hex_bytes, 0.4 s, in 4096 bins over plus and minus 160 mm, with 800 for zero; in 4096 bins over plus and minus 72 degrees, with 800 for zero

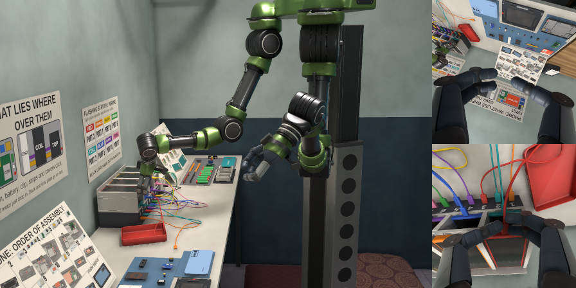R -312 597 1712, -20 98 2, -11 0 -99, 4, tips 0 -10 128, 12 10 130, -12 12 130. L 66 339 1092, -68 68 28, -13 26 -96, 20, tips 0 19 129, 12 -18 130, -12 -18 131. Base. Camera 735, -1 23 97, 100 3 0

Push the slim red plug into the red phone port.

8598067F2800800800FFF8008008008008008008008008007FC7FE804800800800D74800800800800800800800800800800800800
